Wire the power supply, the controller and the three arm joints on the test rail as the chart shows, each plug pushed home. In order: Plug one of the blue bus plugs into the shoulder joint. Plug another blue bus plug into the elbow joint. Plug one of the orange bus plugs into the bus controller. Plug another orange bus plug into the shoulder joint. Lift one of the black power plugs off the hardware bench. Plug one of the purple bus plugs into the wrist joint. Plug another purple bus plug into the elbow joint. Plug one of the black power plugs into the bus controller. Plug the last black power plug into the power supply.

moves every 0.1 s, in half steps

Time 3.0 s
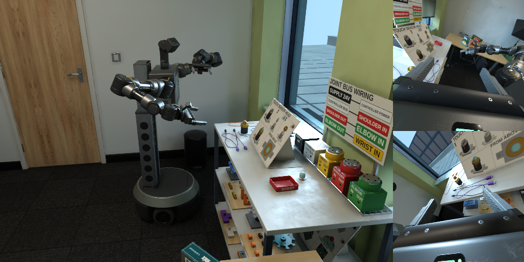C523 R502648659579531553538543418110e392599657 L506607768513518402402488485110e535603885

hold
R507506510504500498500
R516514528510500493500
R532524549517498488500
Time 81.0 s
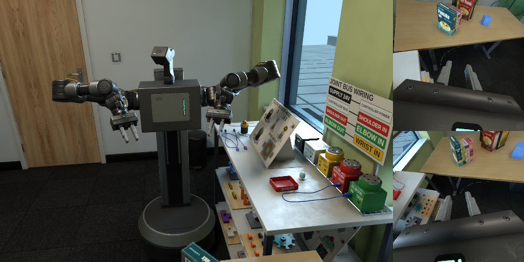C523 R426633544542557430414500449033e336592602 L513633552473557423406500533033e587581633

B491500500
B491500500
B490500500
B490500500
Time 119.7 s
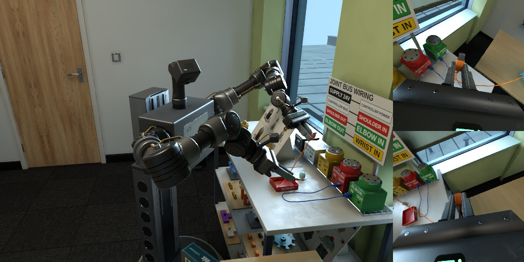C523 R575633466582557495494500400016e479596422 L616633543549557434420500440016e592583649

L499500498 B500500553
B500500546
B500500538
R498500496 B500500530
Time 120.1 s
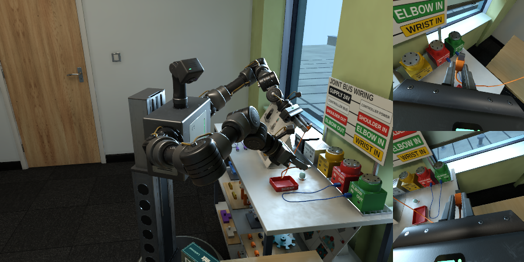C523 R589633483582557507509500400016e501596426 L619633565558557442429500429016e580583666

B500500522
L498498496 B500500513
R497500497
hold
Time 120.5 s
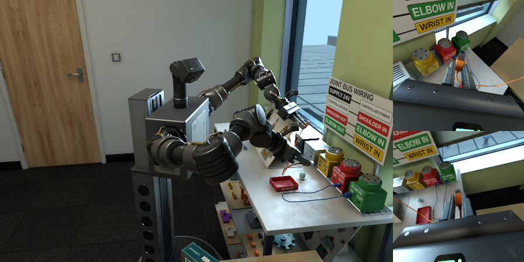C523 R593633488581557511513500401016e507597427 L619633571561557445433500426016e576583671

L499500498
hold
R501498502
hold
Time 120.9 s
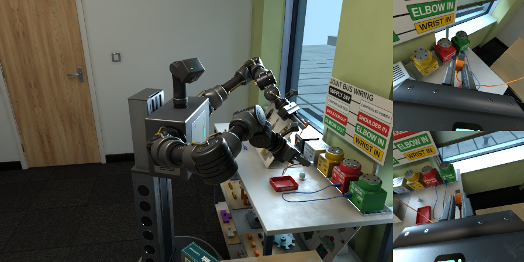C523 R593633488581557511513500401016e507597427 L619633571561557445433500426016e576583670

hold
hold
R500494500 L500494500
R500480500e500482500 L500480500e500482500
R500464500e500464500 L500462500e500464500
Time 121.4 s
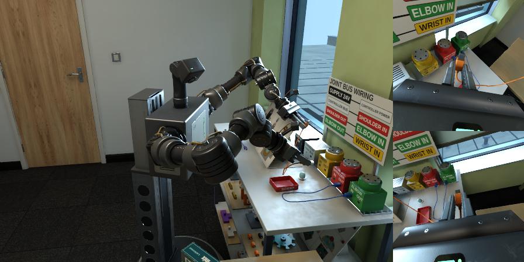C523 R593631487581557511513500401016e507595427 L619631571561557445433500426016e576582670

R498450501e500452500 L498448501e500452500
R498444501e498448501 L498444501e498448501
R498446501e498450501 L500446500e498450501
R500454500e500454500 L500454500e500454500
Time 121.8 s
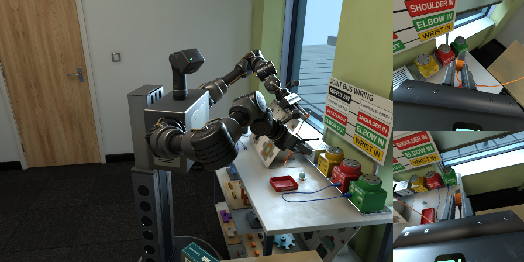C523 R593620488581557511513500401016e507585428 L619620571561557445433500426016e576571670

R500462500e502460499 L500464500e502458499
R500476500e501470497 L500478500e504468498
hold
hold
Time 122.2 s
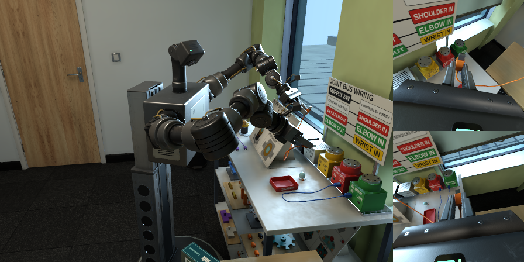C523 R593615488581557511513500401016e507579427 L619615571561557445433500426016e576565670

hold
hold
hold
hold
hold
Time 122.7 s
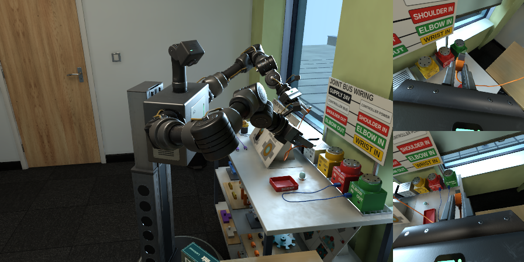C523 R593615488581557511513500401016e507579427 L619615571561557445433500426016e576565670

hold
R504508509 L496516517503494503500
R508516518 L493534534505486507500
R511522526499500498500 L491552551509476511500
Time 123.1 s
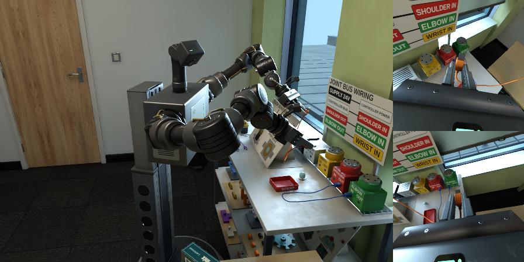C523 R594617489581557511513500401016e509580428 L619619574562559448436500423016e576565670

R514524529 L497562560511470515500
R517530534501500497500 L504558555512468519500
R519534540 L513550547512468519500
R520538542501500497500 L526536535513468521500
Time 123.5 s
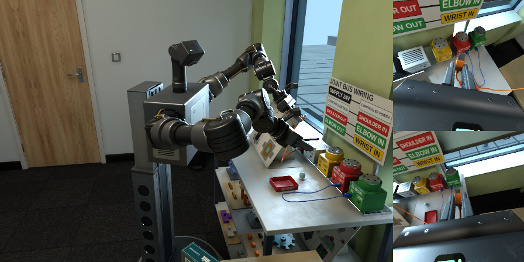C523 R596622495582556511513500401016e516582432 L619629584563568464451499413016e577564666

R522540543 L535528526512470523500e509482455
R523540544501502497500 L543520519511470526500
R523540544 L547514513509472527500
R522540543499502498500 L549510507507474527500
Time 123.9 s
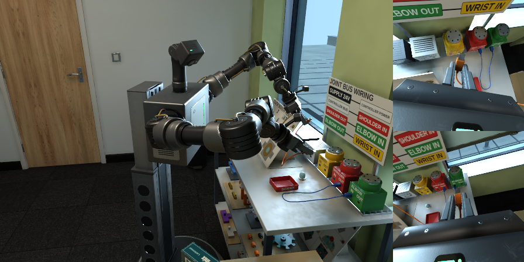C523 R602631505583555510512500401016e526586439 L627635589555582485473500404016e580561657

R522540543 L553508506507476527500
R525542544501500497500e543522540 L550510505506476530500
R524542542501500497500 L546512506504478531500
R524542542501502497500 L542518512503478532500
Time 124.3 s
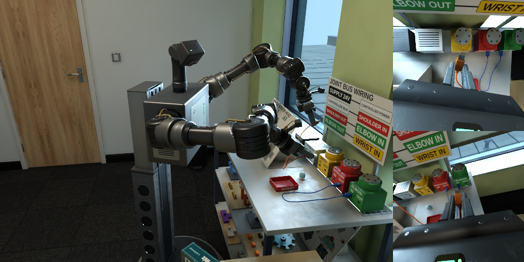C523 R606638513584554510512500401016e535590447 L637637590540592495488500401016e583563646

R524540542 L536526519503480533500
R525540544499502498500 L525538528502482534500
R525540544 L514550538499484533500e517528462
R525540544500502500500 L500566552499486533500e516530480
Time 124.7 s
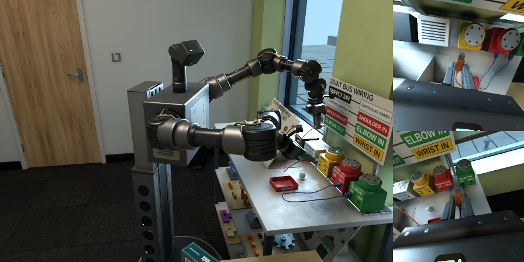C523 R612648522584553509510500401016e543597456 L643645596514599500503500400016e587568636

R523538544 L489574561499488533500
R520536546500502500500 L476580567498490531500
R519536549501504502500 L470584567499492529500
R517534551499504503500 L474586552498494520500
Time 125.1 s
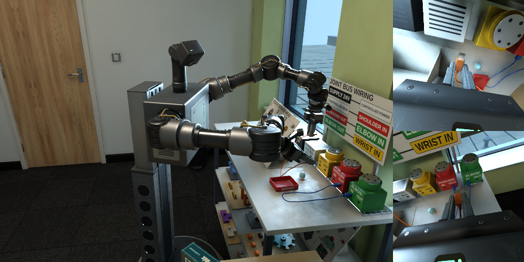C523 R616656532584554507508500400016e549603466 L639661609492600499510500401016e591578638

R515532550499502503500 L484586533498498512500
R512532549499502503500 L491588515
R511528545501502502500 L495588504501500502500
R508522540501502502500 L499582498
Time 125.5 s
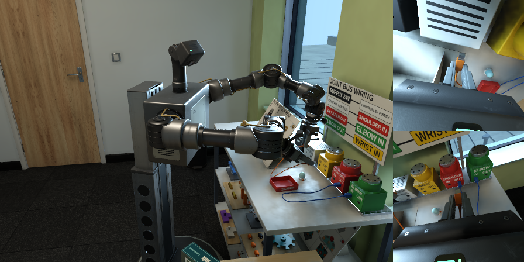C523 R619662541583555505507500400016e553607477 L637677613486599498511500401016e594589641

R507518532501502502500 L500574500
R505514526 L500560500
R502512521 L499546498
R501506513501500502500 L499524498
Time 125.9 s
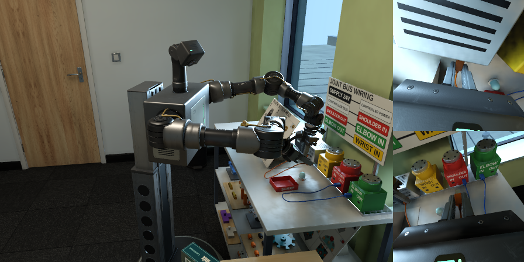C523 R621666548583556505505500400016e555609483 L637692613486599499512500401016e595598640

L500508500
hold
hold
hold
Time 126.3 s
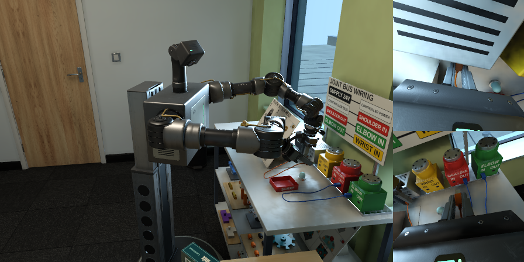C523 R621666548582557505506501400016e555610484 L637693613486599498512500401016e595599640

L504500500
L510500502
L512500502
L513498501
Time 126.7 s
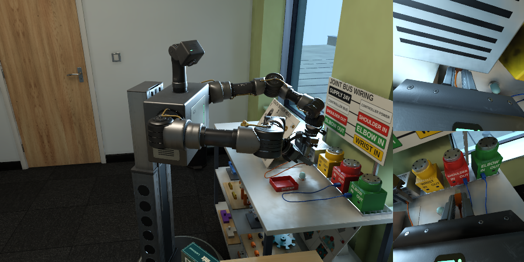C523 R621666548582557505506501400016e555610484 L639693614486599498512500401016e596599639

L513498501
L512498502
hold
hold
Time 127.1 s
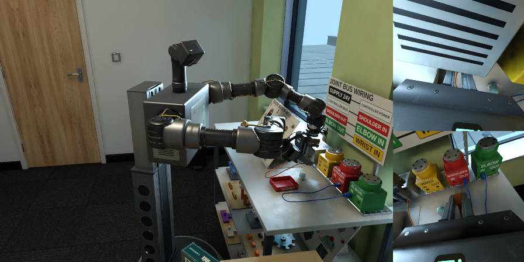C523 R621666548582557505506501400016e555610484 L640693614485599498511500401016e596600636

hold
L512498502
L516498502
R500500500 L518498501e503512486
L516498502e502514490
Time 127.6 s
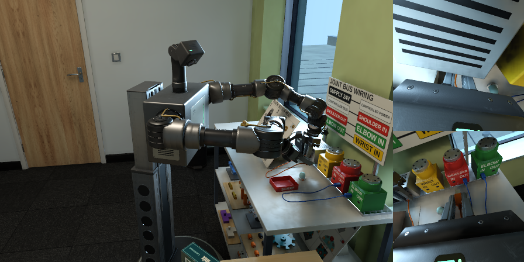C523 R620666548582557505505501400016e555610484 L641693614485599498512500401016e596602634

L516498502
L516498502
L512498502
L503498501
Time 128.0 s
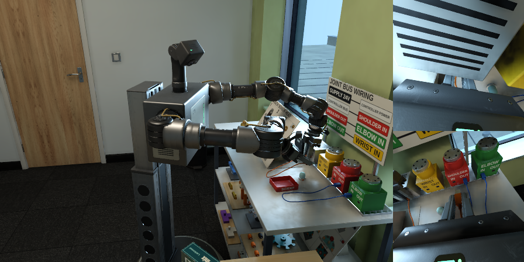C523 R621666548582557505506501400016e555609484 L642693614485599499511500401016e596603633

L498498501
L496498500
hold
hold
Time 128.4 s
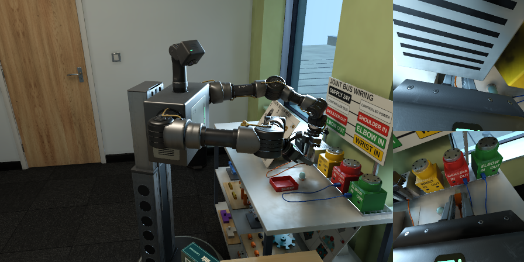C523 R621666548582557505506501400016e555610484 L642693614486599499511500401016e596602635

hold
R510512504498500496500 L497498499500500500517
R525528507499498494500 L497494499
R542550506499496492500e503520503 L496476500
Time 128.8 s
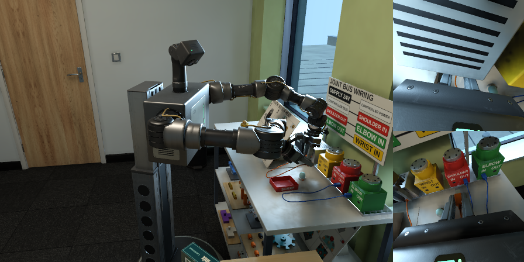C523 R623669549583555505506500400016e555611485 L642693614486599499511500401031e596602635

R551564502501492491500e498522501 L496454500
R549576514502492495500e504528516 L491432499
R542578523502492499500 L488416498
R542566528500494500500 L488408497
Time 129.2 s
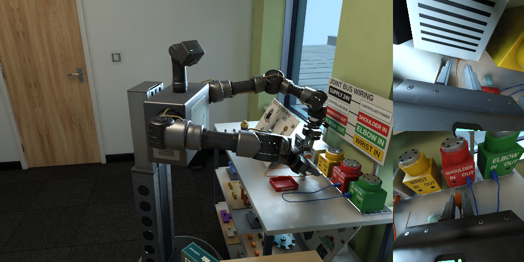C523 R633683552584553508510500400016e556617489 L641681614487599498512500401033e595593639

R542548523500496500500 L491406495500502496500e484430513
R541532515 L500404489500508485500e480420519
R533520506 L508406483501512476500e476424525
R519510503 L514408477502514469500e472432527
